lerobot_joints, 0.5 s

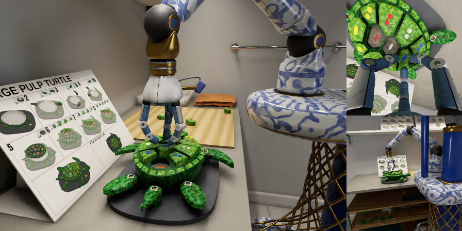R joints -32 48 21 82 -20 55 -31, 442 389 937, 1 -1 -100, 0 100 -1, 26, tips 0 -21 146, 19 11 146, -18 10 147. Torso joints 591. Base. Camera 301 887 1149, 22 -93 -29, -97 -23 -1
{"j1.pos": -32.4, "j2.pos": 48.2, "j3.pos": 21.3, "j4.pos": 81.5, "j5.pos": -20.4, "j6.pos": 54.5, "j7.pos": -30.7, "grip.pos": 19, "thumb_x.pos": 0.0, "thumb_y.pos": -21.4, "thumb_z.pos": 146.2, "index_x.pos": 18.7, "index_y.pos": 10.9, "index_z.pos": 146.3, "middle_x.pos": -18.0, "middle_y.pos": 10.2, "middle_z.pos": 146.6, "t1.pos": 591.2, "forward.pos": 0.0, "left.pos": 0.0, "turn_left.pos": 0.0}

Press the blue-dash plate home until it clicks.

{"j1.pos": -31.8, "j2.pos": 48.4, "j3.pos": 21.6, "j4.pos": 81.9, "j5.pos": -20.2, "j6.pos": 53.8, "j7.pos": -31.1, "grip.pos": 8, "thumb_x.pos": 0.0, "thumb_y.pos": -13.7, "thumb_z.pos": 146.2, "index_x.pos": 11.6, "index_y.pos": 7.3, "index_z.pos": 146.3, "middle_x.pos": -9.8, "middle_y.pos": 5.4, "middle_z.pos": 146.7, "t1.pos": 591.2, "forward.pos": 0.0, "left.pos": 0.0, "turn_left.pos": 0.0}
